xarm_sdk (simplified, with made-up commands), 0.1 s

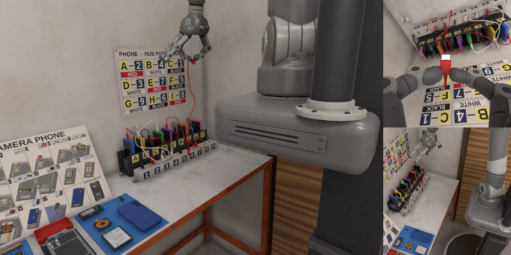R 557 -200 1272, 27 -11 -95, 38 93 0, 9, tips 0 -19 158, 30 126 155, 0 13 160, -30 120 161. Base. Camera -153 535 1267, 68 -68 -27, -72 -70 -4
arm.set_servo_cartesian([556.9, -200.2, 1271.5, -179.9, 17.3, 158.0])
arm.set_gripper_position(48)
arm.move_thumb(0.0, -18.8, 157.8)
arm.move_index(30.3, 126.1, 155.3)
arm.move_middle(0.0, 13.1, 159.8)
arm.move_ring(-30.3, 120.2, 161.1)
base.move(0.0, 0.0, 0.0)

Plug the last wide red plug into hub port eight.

arm.set_servo_cartesian([556.8, -200.2, 1271.6, -179.9, 17.3, 158.0])
arm.set_gripper_position(0)
arm.move_thumb(0.0, -11.8, 154.3)
arm.move_index(30.3, 125.8, 155.8)
arm.move_middle(0.0, 1.7, 153.7)
arm.move_ring(-30.3, 120.7, 160.9)
base.move(0.0, -0.1, 0.0)
